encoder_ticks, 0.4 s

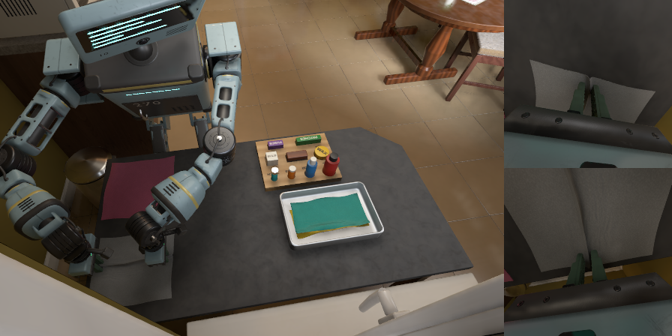R joints 109 35 -84 76 -102 84 -48, 611 -238 14, 0 -1 -100, 100 -1 0, 13. L joints 111 -6 -87 46 77 -84 -39, 615 -33 14, 1 0 -100, 100 -1 1, 13. Torso joints 296. Base. Camera 966 204 925, -58 8 -81, 16 99 -1
3289,2442,1087,2915,892,3009,1501,13,3310,1982,1063,2571,2920,1092,1608,13,296,0,0,2048

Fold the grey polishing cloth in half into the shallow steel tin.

3288,2441,1086,2911,891,3007,1499,6,3309,1978,1064,2559,2920,1094,1600,5,296,0,0,2048
